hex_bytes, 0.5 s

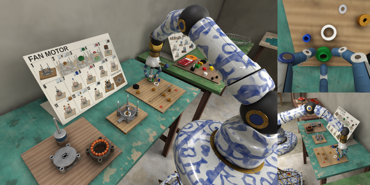R 117 518 823, 0 100 0, -94 0 -34, 39, tips 0 -28 146, 24 14 147, -24 14 146. Base. Camera 542, 5 62 79, 100 -8 0

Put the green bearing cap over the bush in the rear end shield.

800800800800800800D428008698007A87C980185A7D6801800800800
